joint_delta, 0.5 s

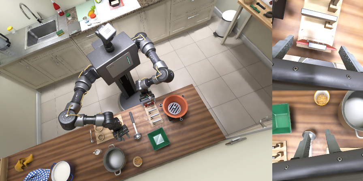R joints 113 39 -123 113 -60 -15 -16, 578 -299 239, 42 -4 -91, -7 -100 1, 36. L joints 91 -6 -126 122 -67 -41 21, 406 33 83, 41 -12 -90, -27 -96 0, 110. Torso joints 797. Base. Camera 833 -136 1348, -43 11 -89, 56 81 -18

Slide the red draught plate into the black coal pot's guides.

R500500500500500500499500 L501501501501500501500440 B500500500
